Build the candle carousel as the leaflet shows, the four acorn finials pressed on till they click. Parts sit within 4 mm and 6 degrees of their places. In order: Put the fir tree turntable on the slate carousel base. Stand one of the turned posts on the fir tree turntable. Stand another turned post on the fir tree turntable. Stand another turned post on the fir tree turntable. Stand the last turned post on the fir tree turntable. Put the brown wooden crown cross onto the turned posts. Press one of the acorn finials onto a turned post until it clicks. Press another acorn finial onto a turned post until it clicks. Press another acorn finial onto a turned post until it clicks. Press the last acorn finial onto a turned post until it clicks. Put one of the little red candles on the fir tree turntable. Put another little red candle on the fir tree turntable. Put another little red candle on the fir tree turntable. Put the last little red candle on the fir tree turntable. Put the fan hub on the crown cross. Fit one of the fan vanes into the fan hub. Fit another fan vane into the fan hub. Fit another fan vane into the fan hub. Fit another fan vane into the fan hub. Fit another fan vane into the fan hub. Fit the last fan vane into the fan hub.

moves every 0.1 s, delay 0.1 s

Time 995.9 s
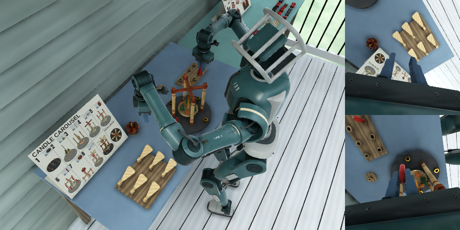C552 R541755526501600500574500432013e580713587 L472731423500600501505500400032e513701365

R506459452
R506463450e464464467
R506469446
R506478444 L500500500
R507497448
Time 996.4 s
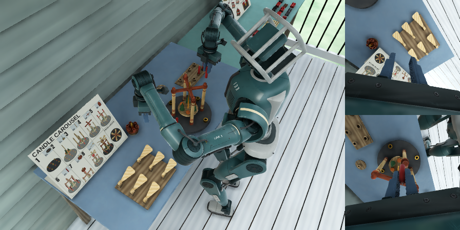C552 R544737498501600501574500432013e561696570 L472731423500600501505501400032e513701365

R506516455
R504537466
R503553475e478514481
R501561485
R501563492
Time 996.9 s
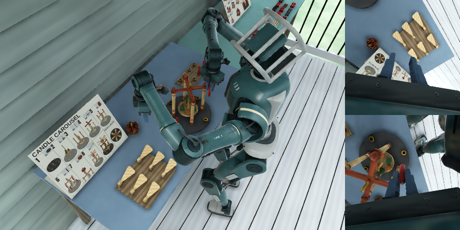C552 R547756482501600501574499432013e548699556 L472731423500600501505501400032e513700365

R500563497
R500562499
R500555500
R501547500500500501500
R501534500
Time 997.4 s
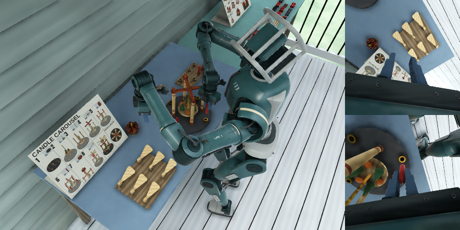C552 R547787481501600500574499433013e542716553 L472731423500600501505501400032e513700365

R500523500
R500513500e499504499
R500507500
hold
hold
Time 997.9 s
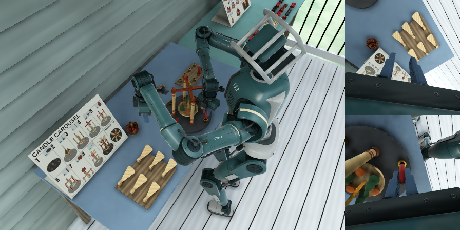C552 R547794481501600500574500432013e541719552 L472731423500600501505501400032e513701366

hold
hold
R500504501
R500507501
R500508501
R500508500
